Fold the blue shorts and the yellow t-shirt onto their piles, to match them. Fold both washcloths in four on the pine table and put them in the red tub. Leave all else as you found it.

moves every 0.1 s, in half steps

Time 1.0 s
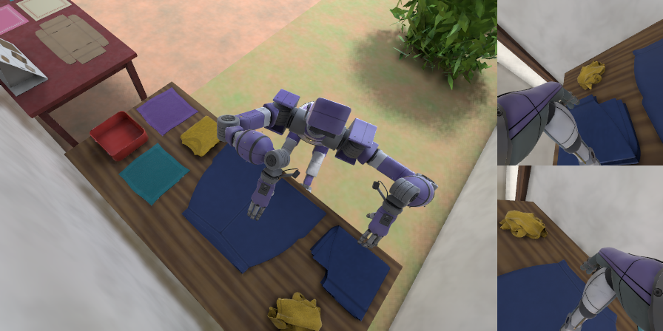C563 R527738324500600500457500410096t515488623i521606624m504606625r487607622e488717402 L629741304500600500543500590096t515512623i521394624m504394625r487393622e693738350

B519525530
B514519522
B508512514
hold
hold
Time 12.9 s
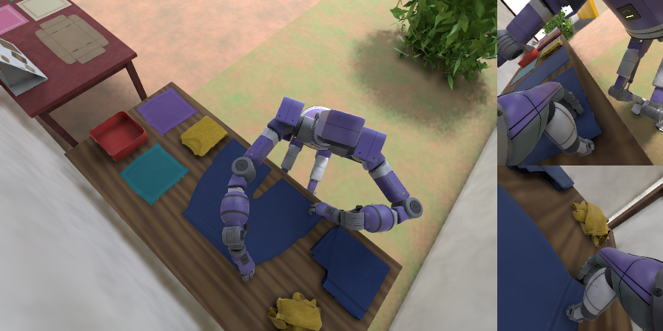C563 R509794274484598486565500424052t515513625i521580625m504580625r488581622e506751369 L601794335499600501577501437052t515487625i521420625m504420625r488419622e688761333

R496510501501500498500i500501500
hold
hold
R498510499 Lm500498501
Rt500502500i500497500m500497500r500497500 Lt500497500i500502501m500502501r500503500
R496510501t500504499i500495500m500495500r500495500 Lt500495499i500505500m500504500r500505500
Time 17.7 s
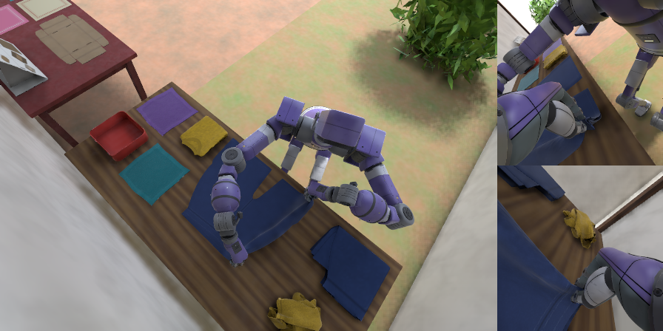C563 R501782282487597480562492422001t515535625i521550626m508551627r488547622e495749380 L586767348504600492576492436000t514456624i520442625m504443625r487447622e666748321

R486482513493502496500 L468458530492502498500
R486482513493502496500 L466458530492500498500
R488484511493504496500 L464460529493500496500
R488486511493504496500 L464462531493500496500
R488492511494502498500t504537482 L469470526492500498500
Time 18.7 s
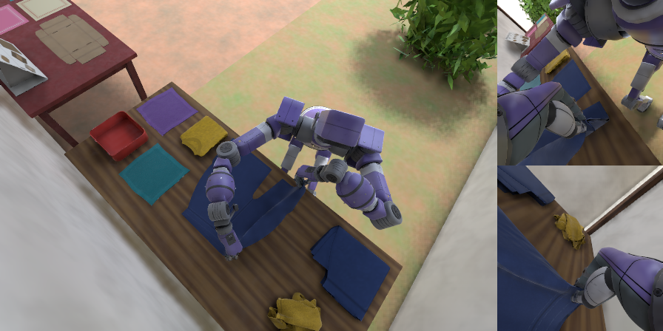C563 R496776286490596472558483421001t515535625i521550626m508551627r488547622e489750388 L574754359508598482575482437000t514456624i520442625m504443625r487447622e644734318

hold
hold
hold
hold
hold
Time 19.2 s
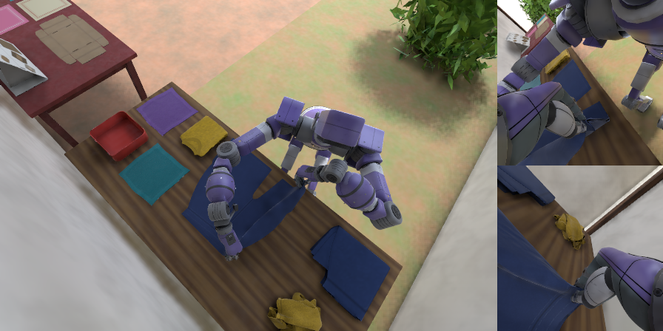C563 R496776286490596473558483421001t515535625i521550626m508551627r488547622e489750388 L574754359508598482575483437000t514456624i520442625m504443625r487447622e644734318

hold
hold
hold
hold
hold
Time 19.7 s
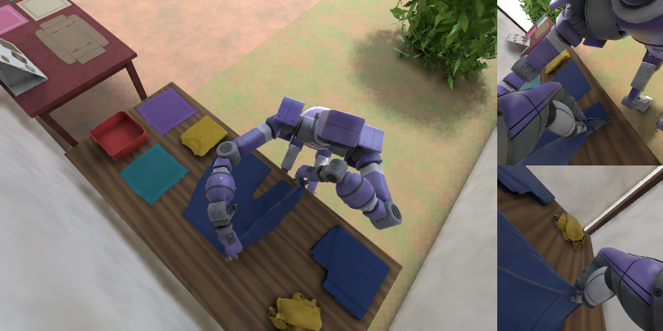C563 R496776286490596473558483421001t515535625i521550626m508551627r488547622e489749388 L574754359508598482575483437000t514456624i520442625m504443625r487447622e644734318

hold
B499499500
B498496501
B497492502
B496488504
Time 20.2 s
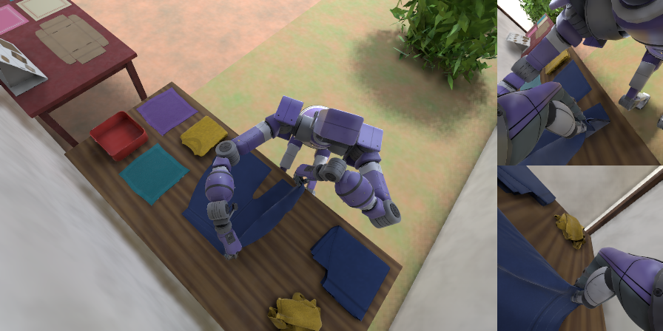C563 R495776287490596473559483421001t515535625i521550626m508551627r488547622e488749389 L573754361508598482576483437000t514456624i520442625m504443625r487447622e644734319

B494484505
B493481506
B491477507
B490474508
B489472509
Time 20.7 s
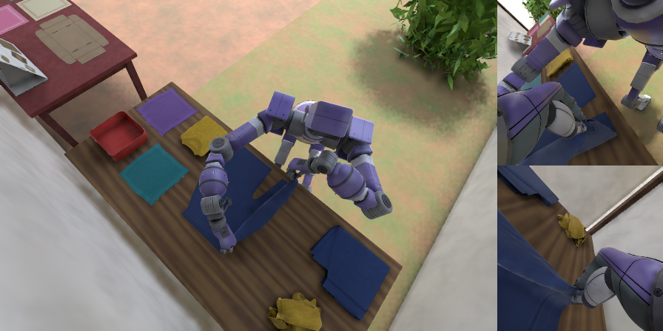C563 R490776293491596472561483422001t515535625i521550626m508551627r488547622e480749394 L565754368508598482577483439000t514456624i520442625m504443625r487447622e638734328

B488469509
B487467510
B487465511
B486463511
B486462512
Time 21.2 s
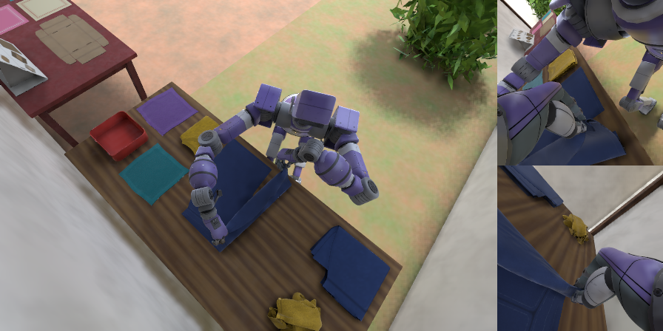C563 R480776302492596472564483425001t515535625i521550626m508551627r488547622e467749402 L553754380509598483580483442000t514456624i520442625m503443625r487447622e627734342

B486462512
B486461512
B485461511
B486463511
B486463512
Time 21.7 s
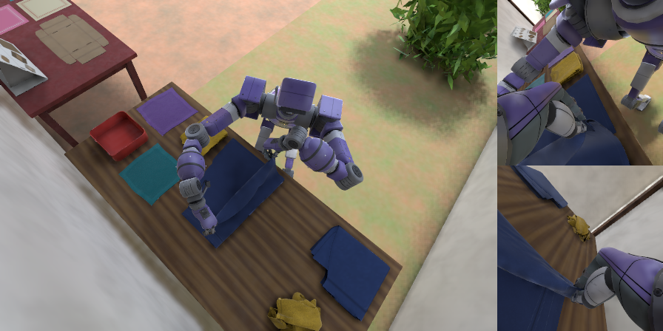C563 R470776311493596472567483428001t515535625i521550626m508551627r488547622e452750411 L539754393510598483582483446000t514456624i520442625m503443625r487447622e615734358

B487465511
B487467510
B488468510
B489471509
B490474508
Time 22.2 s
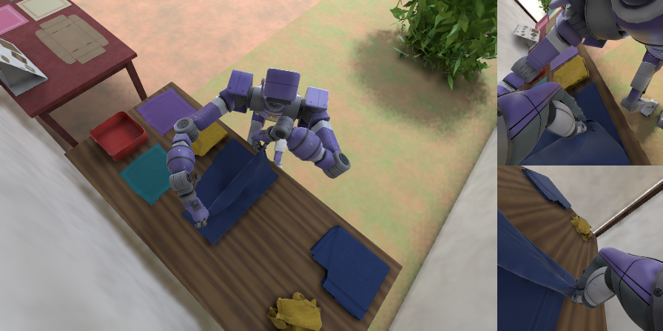C563 R461776319494596471570483430001t515535625i521550626m508551627r488547622e439750418 L527754403510598483584482449000t514456624i520442625m503443625r487447622e603734371

B491477507
B492480506
B494484505
B495488504
B497491503
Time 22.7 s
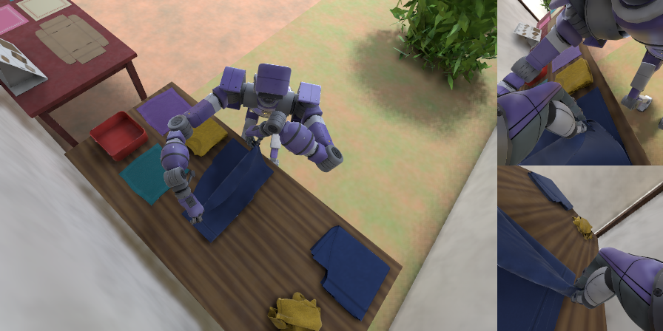C563 R456776322495596471571483432001t515535625i521550626m508551627r488547622e431750422 L520754408511598484585482451000t514456624i520442625m503443625r487447622e597734379

B498495501
hold
hold
hold
hold
hold
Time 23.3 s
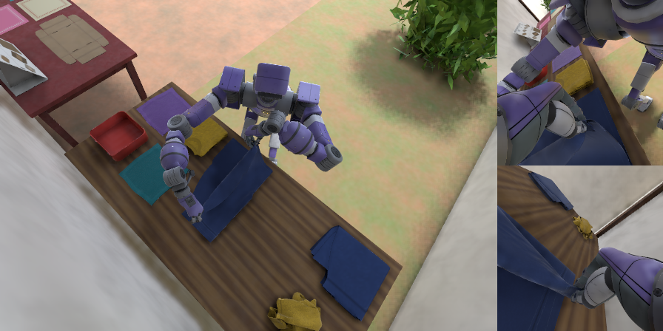C563 R456776323495596471571483432001t515535625i521550626m508551627r488547622e431750422 L520754408511598484585483451000t514456624i520442625m503443625r487447622e596734380

hold
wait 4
R497504503498500499500 L492508506501500496500
R494508507497500497500 L483520514502502494500
R489512509495500494500 L475530520501502490500
R486516511495502494500 L472536525501502488500
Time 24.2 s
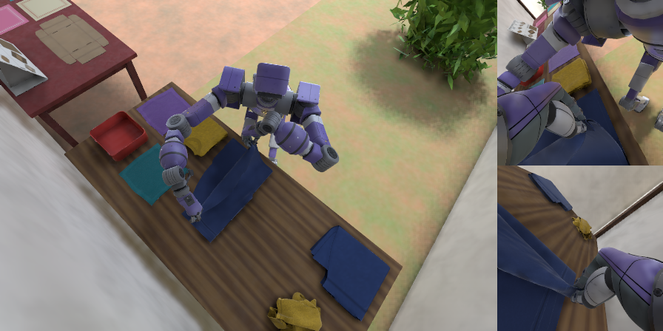C563 R454778324497595469571480432001t515535625i521550626m508551627r488547622e429751424 L517758411515598484584479450000t514456624i520442625m503443625r487447622e591734379

R486516511493502494500 L469538526503502488500
R486518511494500492500 L467540526503502488500
R488518511493500494500 L470540524503502488500
R488518511493500494500 L470542524503504488500
R489518509494500492500 L472542523501504488500
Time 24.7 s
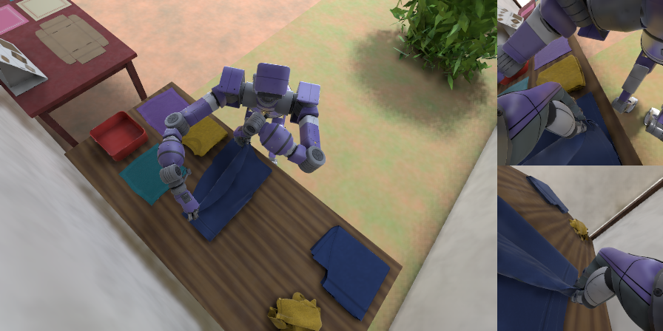C563 R451782327502593464569472433001t515535625i521550626m508551627r488547622e425756430 L509768418526596487580471447000t514456624i520442625m503443625r487447622e577737378

R489518507494500492500 L472544523501504488500
R489518507496500493500 L472544523501504488500
R491518508496498493500 L472544523500506485500
R489518507496498493500 L473546521498506485500e447506511
R489518507496498493500 L473546521498506487500
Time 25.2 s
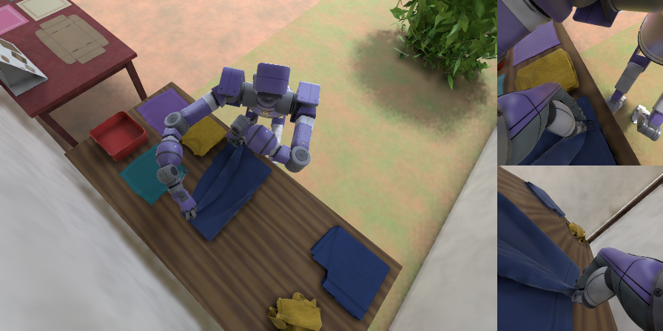C563 R449787329509591460567464435001t515535625i521550626m508552627r488547622e423761434 L501781424538591486572461443000t514456624i520442625m504443625r487447622e563740380

R489518507494498492500 L475546520498506487500
R492518506496498493500 L477544520500506487500e454502515
R493516504497498495500 L481536515499506489500e465488513
R497510503497498495500 L487524509500504494500e476486510
R499504502 L494512507
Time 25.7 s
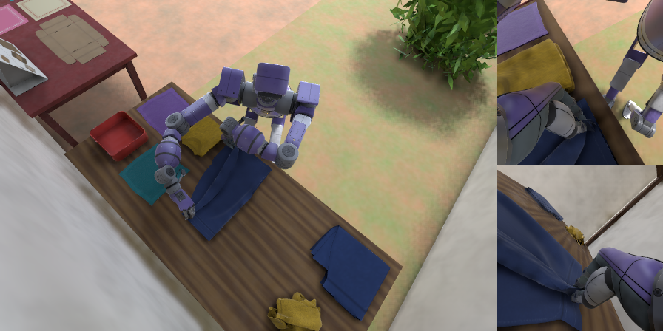C563 R447791330516589457566458437001t515535625i521550626m508552627r488547622e423765437 L496791428547586483565453440000t514456624i520442625m504443625r487447622e552740384

R500502500 L499504502500500500500
hold
L500500500
Rt504536483r500501500 Lt505469483i500517493
Rt503526489i499488495m497493495r499506500 Lt504480490i501510496m501504497r500496500
R500498500501500502500t501505497i500506500m497506498r499517502 L500498500501500502500t502502498i501498499m501494499r500492500
R500496500503500503500t500490500i500513500m497518500r499522500 L500496500503500503500t501518500i501489500m500488500r500487500
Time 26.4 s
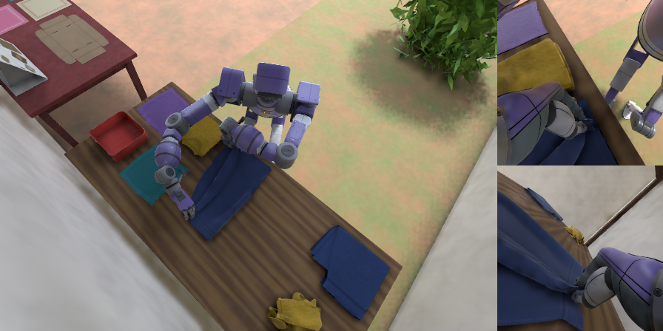C563 R447791330515589457566458437002t515536624i522552626m506554626r487553622e423765437 L496791428547587483565453440000t515457623i521441624m504442624r487444621e552740384

R498496499503500503500t500486500i499518500m498515499r500517499 L500496500505500506500t500521501i500488501m500488501r501490500
R498498501503500503500t500485500i499519498m499514499r501509498 L498498501505498506500t500520501i500490501r500490500
R499498502503500503500t500493500i500509499m500505499 L498498501505498506500t500508501i500496501
R497496503505500506500t500499500i500502500m500502500 L498498501504498507500e509498497
R497496503507500506500m500499500 L497496503503498509500t500499500i500501500
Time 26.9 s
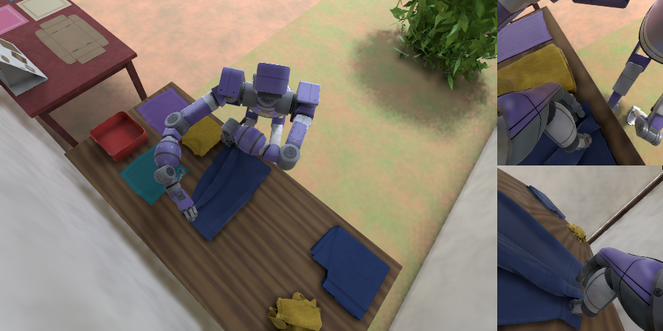C563 R446791330512591460567463436034t515522624i521572625m504571625r487570621e423763436 L495791429542590487568459439033t515478624i521429626m504430625r487430622e554741383

R494496505507500506500m500499500 L496496505505498510500e516490494
R491496508506500508500i500499500 L494498507507498512500
R488498511508500509500 L491498510508498515500e516500494
R488498511508500509500 L488496511508498515500
R486496511506502508500 L489496509507498512500
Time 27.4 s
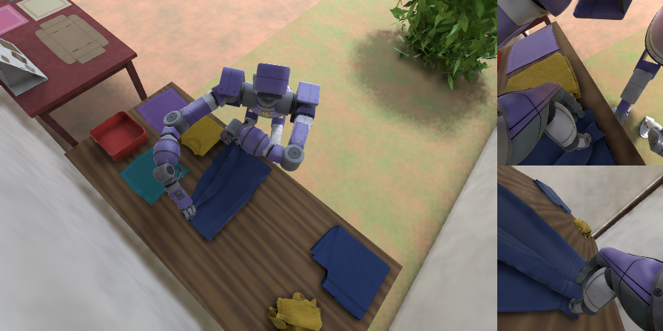C563 R444790333505594466570472434032t515523624i521570626m504570625r488570621e422760436 L493790431531595493573472438031t515476624i521430625m504430625r487430622e558740381

R486496513507502506500 L488496511507498511500
R483496514507502506500 L488496511507498511500
R483494516505502504500 L486494511507498511500
R483492516505502504500e490482512 L486492511508498509500
R483490514505504506500e491482510 L488490511508498509500
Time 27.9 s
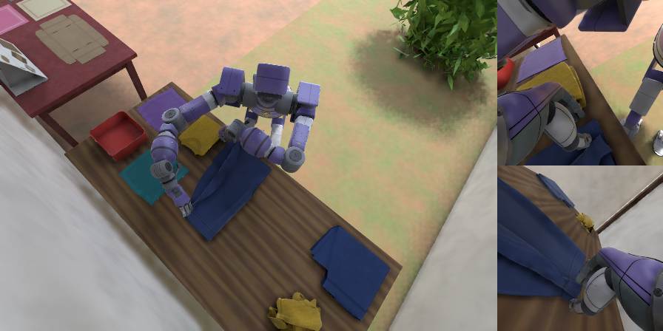C563 R439788337500596471569479431032t515523624i521570626m504570625r488570621e420757438 L489788434522598501577483438031t515476624i521430625m504430625r487430622e560744381

R486488513505504506500 L491488508506498508500
R488488511505506504500 L494486505505496506500
R493478510503508503500 L495480503501494502500
R497470512503508503500 L497474503499494502500
R499462512503508503500 L498468501500494500500
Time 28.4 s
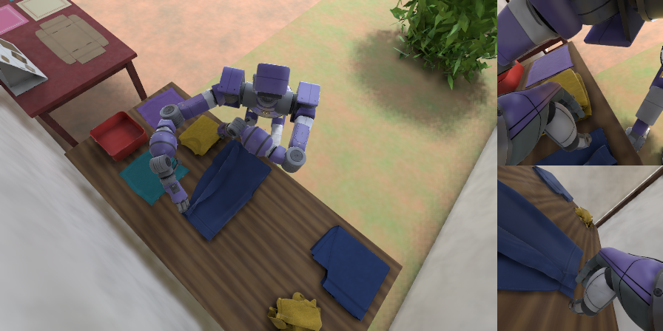C563 R436783340494597475566485426032t515523624i521570626m504570625r488570621e418753440 L487783436517598504580489441031t515476624i521430625m504430625r487430622e560743381

R499460510502510501500 L498464499502494501500
R500466506502508501500 L498468499
R501472504 L498478499500496500500
R501486502 L500490500
R500496500500502500500 L500496500
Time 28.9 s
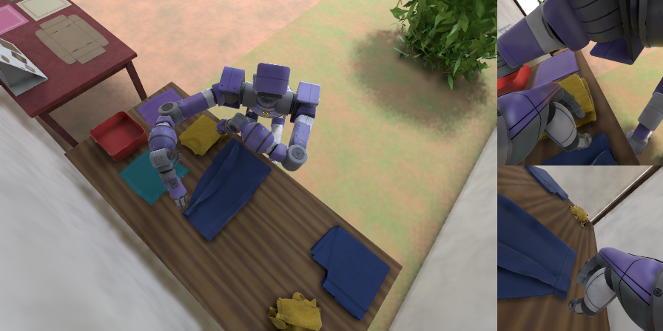C563 R436775342492597477562486423032t515523624i521570626m504570625r488570621e417750441 L487777436517598506582489444031t515476624i521430625m504430625r487430622e560739381

hold
hold
R510500501502506499500t500497500i500503500m500503500r500503500 L505500491499500502500
R522500502503514497500t500492500i500508500m500508500r500509500 L512500481499500504500
R536500504506524495500t500487500i500513500m500514500r500513500 L519502472498500506500
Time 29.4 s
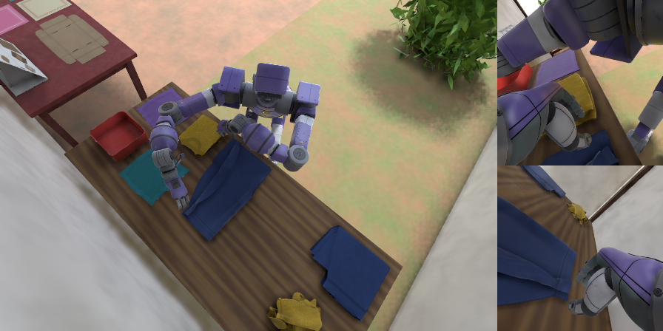C563 R439775342492597478557487419037t515521624i521573626m504573625r487573621e417750441 L488776434515599505582490444031t515476624i521430625m504430625r487430622e563739380

R542500506506530493500t500483500i500516500m500517500r500515501 L520502466498498506500e545502490
R544502507508532494500t500482500i500518500m500518500r500517500 L522502463498498506500
R544504507509532492500t500482500i500518500m500517500r500518500 L522502461496498507500
R544506507509532492500t500483499i500517499m500517500r500519500 L522504463496498507500
R544506507509532492500t500488498r500513500e506492485 L521504464498498506500
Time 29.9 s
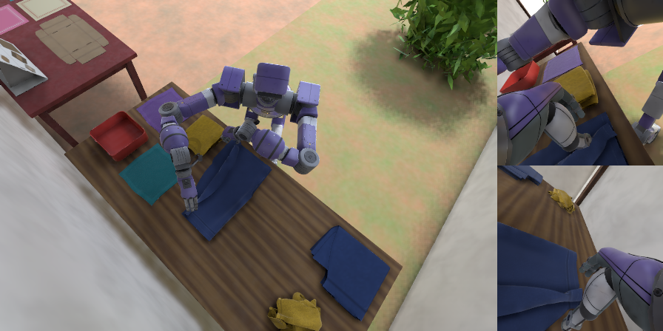C563 R450776345493599488530491405092t515494625i521601626m504600626r487601622e418749440 L494777424509600503584494446031t515476624i521430625m504430625r487430622e575741378

R541508508509532492500 L519506464498498506500
R539508509508530494500 L519506464498498508500
R539508509508530494500 L519508464498498508500
R539510509509532492500 L519508464496500505500
R537512509506532493500 L518508466496500505500
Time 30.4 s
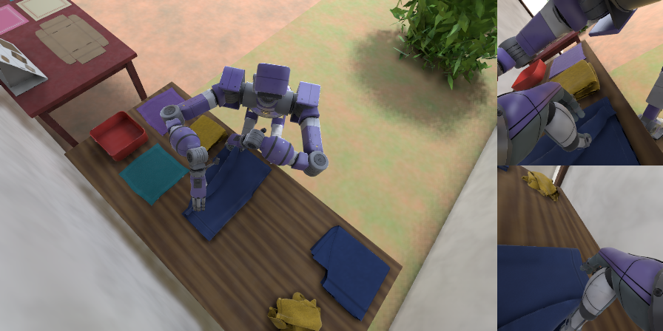C563 R461779348498600497500497400096t515488623i521604625m504606625r487607622e421748434 L499779414502600501585499447031t515476624i521430625m504430625r487430622e586746378

R536516511506532495500 L517512465499498504500
R538524513505532497500 L517522465499498502500
R536532513502532499500 L515530465
R536540513500534500500 L515540465e525518505
R533544514500532500500 L512546466
